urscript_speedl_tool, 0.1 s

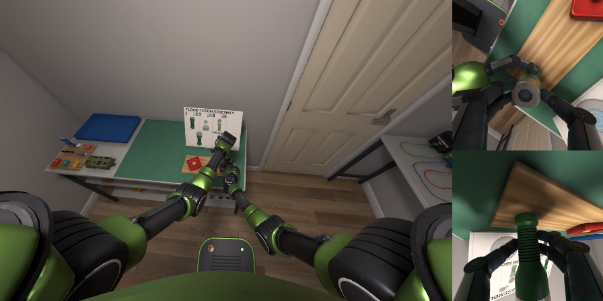R -7 911 517, -39 54 74, -88 0 -47, 24, tips 0 -20 144, 12 22 146, -12 20 146. L -11 835 521, 6 99 -13, -41 14 90, 35, tips 0 26 144, 12 -26 146, -12 -27 146. Camera 966, 0 82 57, 100 0 0

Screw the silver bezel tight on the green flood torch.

speedl(in_tool([0.000, 0.000, 0.000, 0.00, 0.00, 0.00]), a=5) # right
rq_move(236) # right
set_thumb([0.000, 0.000, 0.000]) # right
set_index([0.000, 0.000, 0.000]) # right
set_middle([0.000, 0.000, 0.000]) # right
speedl(in_tool([0.000, 0.000, 0.000, -0.04, 0.04, 0.34]), a=5) # left
rq_move(213) # left
set_thumb([0.000, 0.000, 0.000]) # left
set_index([0.000, 0.000, 0.000]) # left
set_middle([0.000, 0.000, 0.000]) # left
